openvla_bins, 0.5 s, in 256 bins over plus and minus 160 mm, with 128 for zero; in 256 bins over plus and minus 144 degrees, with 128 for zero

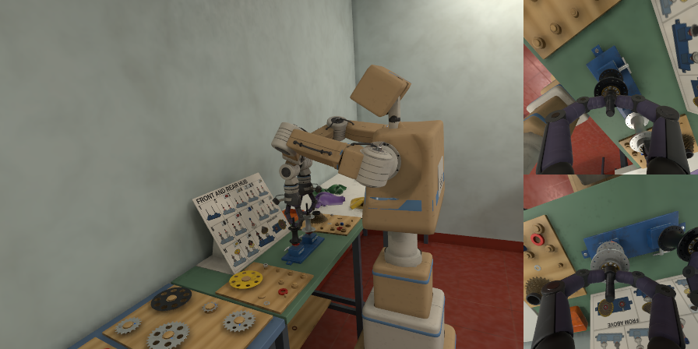R 202 176 1428, 11 97 20, -77 21 -60, 11, tips 0 -15 130, 0 13 130. L 137 213 1326, 11 97 20, -46 -13 88, 11, tips 0 14 130, 0 -14 131. Base. Camera 1426, -11 -97 -20

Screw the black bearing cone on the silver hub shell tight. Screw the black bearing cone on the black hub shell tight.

128 128 128 128 128 128 50 128 118 131 128 141 132 128 128 128 128 128 128 50 128 138 131 128 115 131 128 128 128
